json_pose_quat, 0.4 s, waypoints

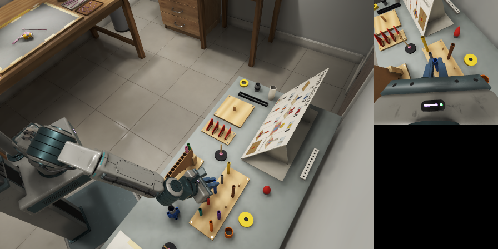R 542 -497 890, 73 -3 -68, -4 -100 0, 11. Base. Camera 336 -794 1785, 25 52 -81, 82 -56 -11
{"arm": {"position": [0.542, -0.497, 0.890], "rotation": [0.008, 0.917, -0.021, 0.399], "gripper": 0.011}, "base": [0.000, 0.000, 0.000]}

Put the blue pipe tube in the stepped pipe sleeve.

{"arm": {"position": [0.542, -0.497, 0.930], "rotation": [0.010, 0.916, -0.019, 0.401], "gripper": 0.007}}
